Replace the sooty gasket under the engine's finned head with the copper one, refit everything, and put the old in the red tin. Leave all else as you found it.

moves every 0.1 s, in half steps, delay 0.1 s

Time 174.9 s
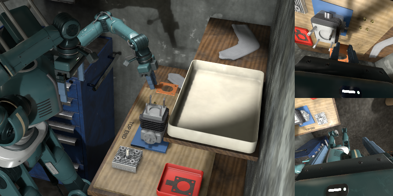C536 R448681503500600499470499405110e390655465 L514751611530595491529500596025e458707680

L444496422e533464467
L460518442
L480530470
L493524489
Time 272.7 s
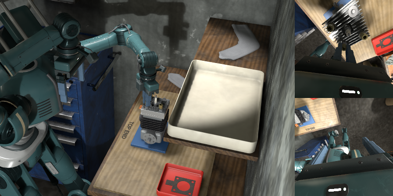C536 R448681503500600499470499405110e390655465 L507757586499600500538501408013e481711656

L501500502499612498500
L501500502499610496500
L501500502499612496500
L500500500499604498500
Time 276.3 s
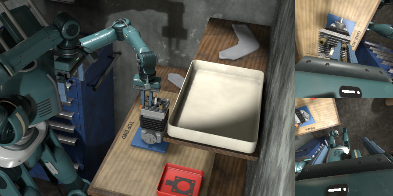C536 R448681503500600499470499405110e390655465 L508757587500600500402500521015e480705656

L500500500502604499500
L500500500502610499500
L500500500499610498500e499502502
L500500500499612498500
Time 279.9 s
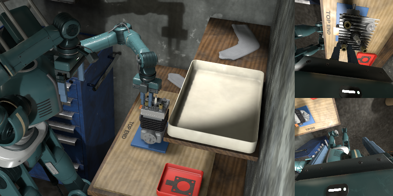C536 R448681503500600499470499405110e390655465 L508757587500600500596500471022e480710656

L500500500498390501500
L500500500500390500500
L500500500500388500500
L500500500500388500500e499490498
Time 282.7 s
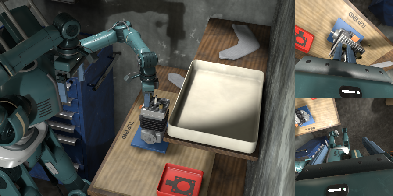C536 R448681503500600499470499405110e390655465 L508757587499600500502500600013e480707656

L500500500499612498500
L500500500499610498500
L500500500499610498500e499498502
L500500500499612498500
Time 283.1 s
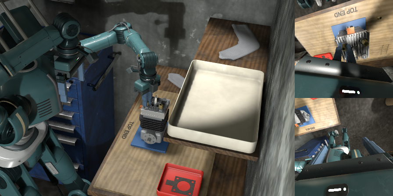C536 R448681503500600499470499405110e390655465 L508757587499600500576500565013e481709656

L500500500499612498500
L500500500499612498500
L500500500499612498500
L500500500499610498500
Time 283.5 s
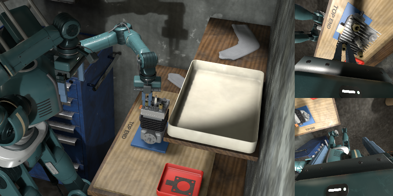C536 R448681503500600499470499405110e390655465 L508757587499600501599501487013e481710656

L500500500499612498500e499500502
L500500500499612498500
L500500500499612498500
L500500500499610498500
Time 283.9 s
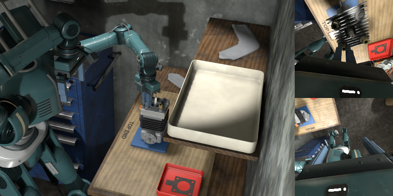C536 R448681503500600499470499405110e390655465 L508757587499600501556501417013e481710656

L500500500499610498500
L500500500499610498500e499500502
L500500500499612498500
L501500502499612498500
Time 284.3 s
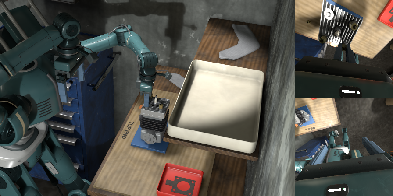C536 R448681503500600499470499405110e390655465 L508757587499600501477501403013e481712655

L501500502499596498510
L500500500499516498509
L500500500498434499500
L500500500498396501500e497490503
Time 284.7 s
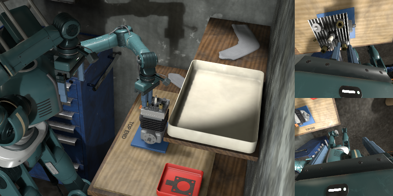C536 R448681503500600499470499405110e390655465 L508757587500600501444500417022e481713655

L500500500498390501500
L500500500500390500500
L500500500501388502500
L500500500499390502500
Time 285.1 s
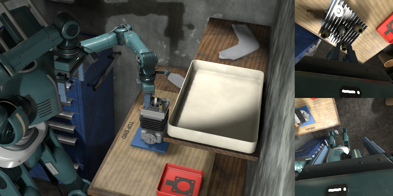C536 R448681503500600499470499405110e390655465 L508757587500600500523500403022e481711656

L500500500498388501500e498490501
L500500500500390500500
L500500500500390500500
L500500500501388502500
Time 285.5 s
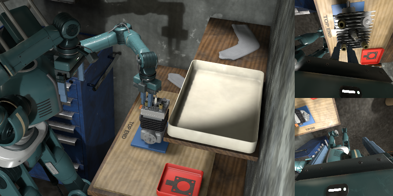C536 R448681503500600499470499405110e390655465 L508757587500600500587500451022e481710656

L500500500498388501500
L500500500498390501500
L500500500500388500500e498488501
L500500500501388502500
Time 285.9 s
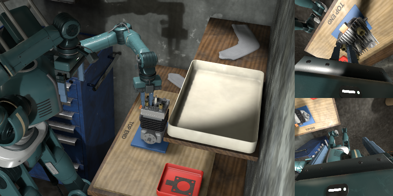C536 R448681503500600499470499405110e390655465 L508757587500600500594500533022e480710656

L499500498499390502500
L500500500498388501500
L501500502500388500500
L500500500500390500500e498490501
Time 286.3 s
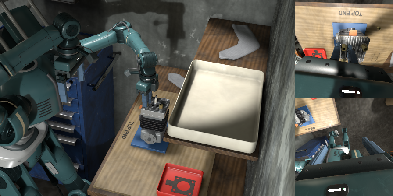C536 R448681503500600499470499405110e390655465 L508757587500600500538500592022e480708656

L500500500501390502500
L500500500501388502500
L500500500500388500500
L500500500498388501500
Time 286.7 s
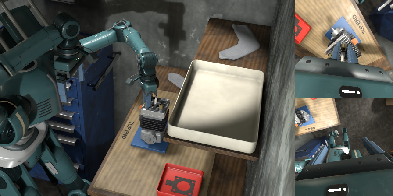C536 R448681503500600499470499405110e390655465 L508757587500600500457500590022e480707656

L500500500498390501500e498492501
L500500500500390500500
L500500500501404502478
L500500500501478502500
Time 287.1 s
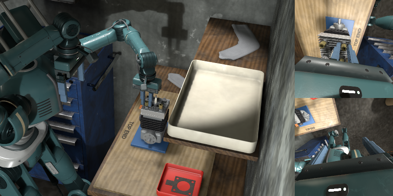C536 R448681503500600499470499405110e390654465 L508757587501600500405500530022e480706656

L500500500500558500500e500500500
L500500500499596498500
L500500500499604498500
L500500500499604498500
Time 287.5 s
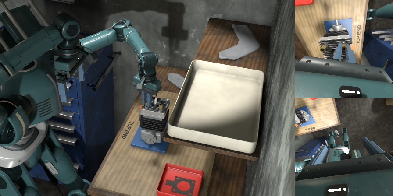C536 R448681503500600499470499405110e390654465 L508757587500600500424500565013e480706656

L500500500499602498500e500502500
L500500500499604498500
L498500501499602498500
L498500501499602498500
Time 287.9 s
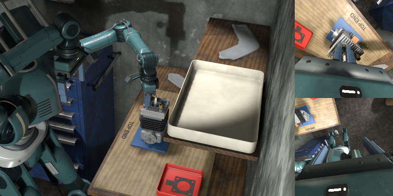C536 R448681503500600499470499405110e390655465 L508757587499600500492500600013e480707656

L498500501499604498500
L498500501499604496500e499502502
L498500501499604498500
L499500502499602498500
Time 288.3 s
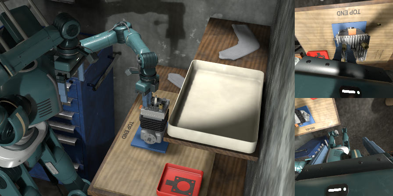C536 R448681503500600499470499405110e390655465 L508757586500600500564500577013e480708656

L499500502499602498500
L499500502499604498500
L499500502499602498500e499502502
L501500502499602498500
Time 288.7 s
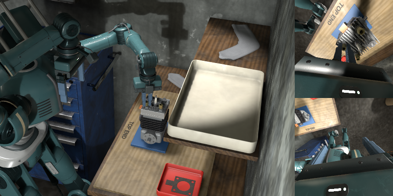C536 R448681503500600499470499405110e390655465 L508757586500600500599500510013e481710656

L501500502499596498500
L501500502499560498500
hold
hold
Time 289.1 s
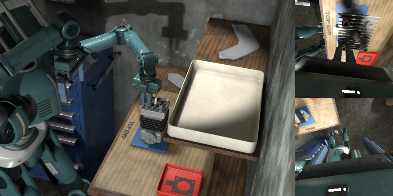C536 R448681503500600499470499405110e390655465 L507757586499600500590501456013e481711656

L501500502499500498500
hold
L501500502499506498500
L501500502499536498500
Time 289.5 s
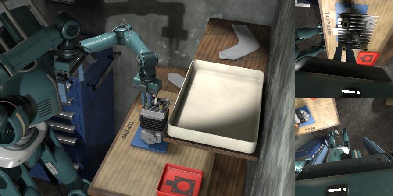C536 R448681503500600499470499405110e390655465 L507757586499600500589501455013e481711656

L501500502499572498500e497498505
L501500502499588498500
L501500502499592498500
L501500502499592498500
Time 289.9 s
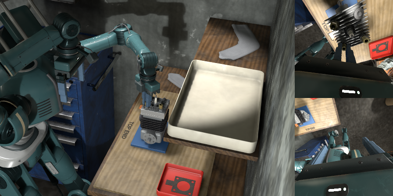C536 R448681503500600499470499405110e390654465 L507758586499600500554501416013e481711656

L501500502499590498500
L501500502499576498500
L501500502499564498500
L501500502499560498500e497496505
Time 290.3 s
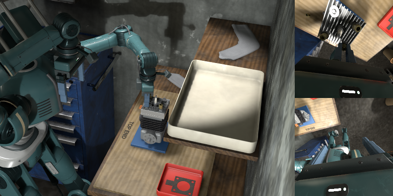C536 R448681503500600499470499405110e390655465 L507758587499600500497500400013e481712656

L501500502499556498500
L501500502499536498500
L500500500500516500500
hold
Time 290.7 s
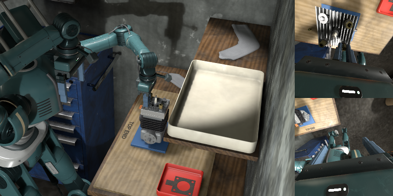C536 R448681503500600499470499405110e390654465 L508758587500600500467500405014e481712656

hold
L501500502500502500514
hold
hold
hold
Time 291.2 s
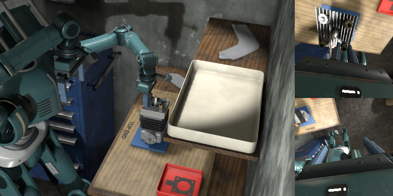C536 R448681503500600499470499405110e390654465 L508758587500600501466501406026e481712656

hold
hold
L489470507
L478440518500494500500
L460438537500462500500
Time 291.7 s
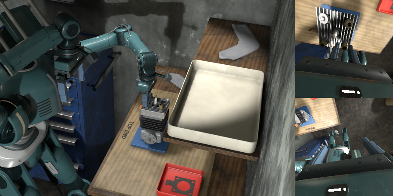C536 R448681503500600499470499405110e390654465 L507755587500600500466500406028e481711656

L448456555498426501500
L460490568498408501500
L482524575501406502500
L506554569501404502500e452520552
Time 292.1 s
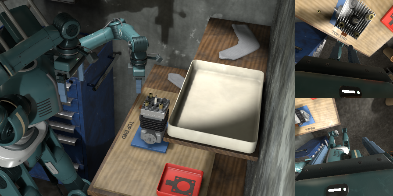C536 R448681503500600499470499405110e390654465 L498746598501600500511499401028e473709667

L522570560501406502500e461522539
L529574556500406500500e465522532
L531576554500406500500
L531574554498406501500
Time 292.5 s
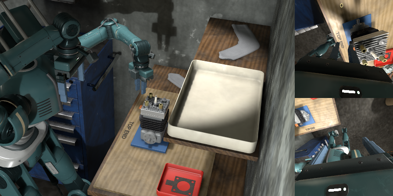C536 R448681503500600499470499405110e390655465 L501760612500600500574500433028e464714676

L529574554498406501500
L529576556500406500500
L531576554500408500500
L531574554500406500500
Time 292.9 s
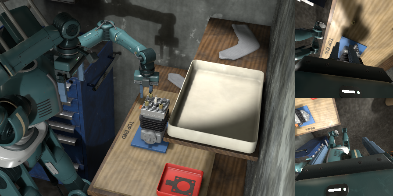C536 R448681503500600499470499405110e390655465 L508777624499600500600501498028e458719680

L529572554500412500500
L524564545499446498500
L520550536499482498500
L511526520
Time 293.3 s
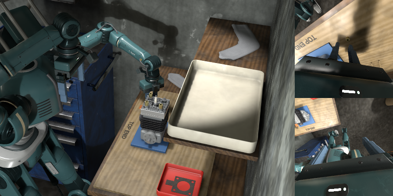C536 R448681503500600499470499405110e390655465 L514792636500600500584500554028e457722681

hold
hold
hold
hold
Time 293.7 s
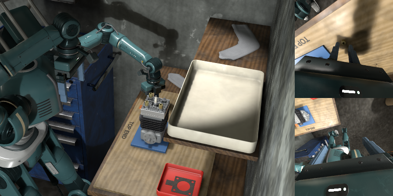C536 R448681503500600499470499405110e390655465 L516796638500600500584500555028e457723681

hold
L500524500500504500500
L500548500500506500500e513502493
L500550500
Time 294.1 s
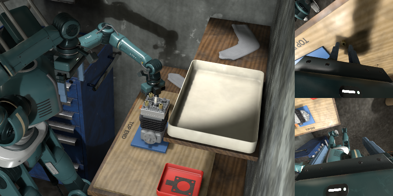C536 R448681503500600499470499405110e390655465 L515799638500600500585500553028e457723681

L502534499500502500500
L500518500
L500506500
hold
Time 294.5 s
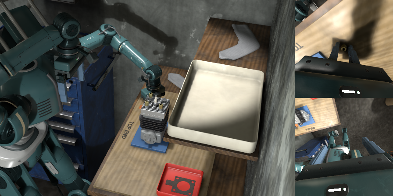C536 R448681503500600499470499405110e390655465 L516806638500600500586500552028e459724679

L500500500500500500472
hold
hold
hold
hold
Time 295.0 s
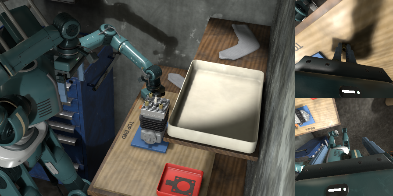C536 R448681503500600499470499405110e390655465 L516806638500600500586500552014e459724679

hold
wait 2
L499464498
L501428496500502500500
L504412482500510500500
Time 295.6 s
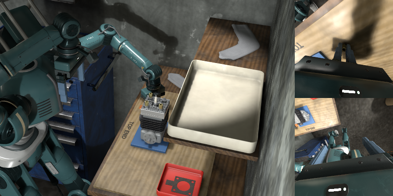C536 R448681503500600499470499405110e390655465 L516803638500600500586500552013e459723680

L508412469500520500500
L512412460500524500500
L511414456500526500500
L511414454500526500500
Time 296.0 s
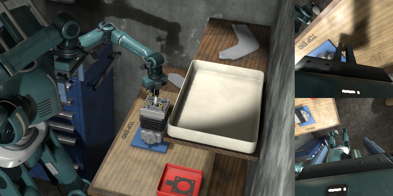C536 R448681503500600499470499405110e390655465 L517784632500600499591500541013e460720679

L513414453500524500500
L514418451501524502500
L515424446500524500500e536470466
L516432436502524499500
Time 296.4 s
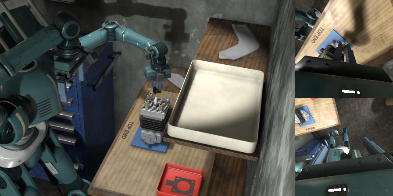C536 R448681503500600499470499405110e390655465 L520765622500600499597500523013e466716674

L518444427502524499500
L522456418500516500500
L524470419
L517498440
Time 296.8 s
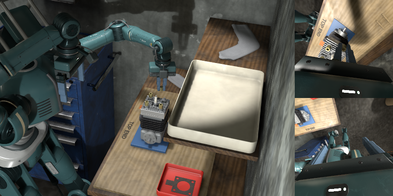C536 R448681503500600499470499405110e390654465 L524752606500600500600500507013e476710662

L510522466
L505520486
L501508498
hold
